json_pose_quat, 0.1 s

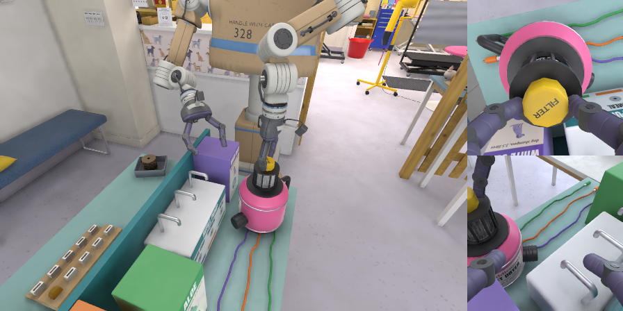R 498 -56 265, 59 57 -57, 70 -71 0, 71, tips 0 -44 146, 0 43 147. L 489 113 245, 0 -1 -100, 98 -17 0, 35, tips 0 27 145, 0 -25 146. Camera 1029 161 657, -77 -21 -60, -27 96 2
{"right": {"position": [0.498, -0.056, 0.265], "rotation": [0.175, -0.820, -0.335, -0.429], "gripper": 0.071, "thumb": [0.000, -0.044, 0.146], "index": [0.000, 0.043, 0.147]}, "left": {"position": [0.489, 0.113, 0.245], "rotation": [0.002, 0.766, 0.643, -0.002], "gripper": 0.035, "thumb": [0.000, 0.027, 0.145], "index": [0.000, -0.025, 0.146]}}

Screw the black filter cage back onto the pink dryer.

{"right": {"position": [0.498, -0.055, 0.266], "gripper": 0.072, "index": [0.000, 0.044, 0.147]}, "left": {"position": [0.489, 0.117, 0.245], "rotation": [-0.002, 0.887, 0.462, 0.001], "gripper": 0.021, "thumb": [0.000, 0.011, 0.140], "index": [0.000, -0.002, 0.138]}}
